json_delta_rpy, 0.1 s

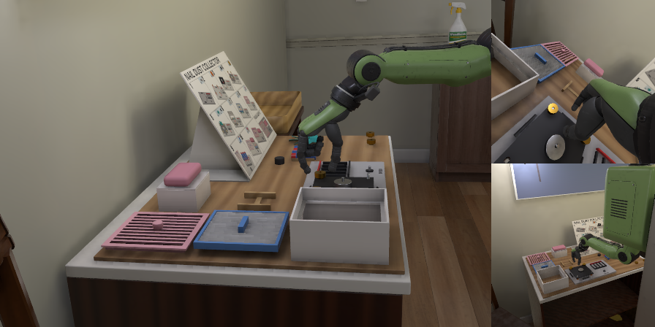R 546 -183 867, -3 2 -100, 99 -11 -3, 21, tips 15 22 124, 15 72 125, 6 43 74, -10 41 66. Base. Camera 783 938 1238, -7 -95 -30, -99 9 -6

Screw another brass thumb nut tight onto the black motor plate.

{"arm": {"position": {"x": -8.3, "y": -19.4, "z": 1.8}, "rotation": {"roll": 0.0, "pitch": 0.9, "yaw": -3.8}}}
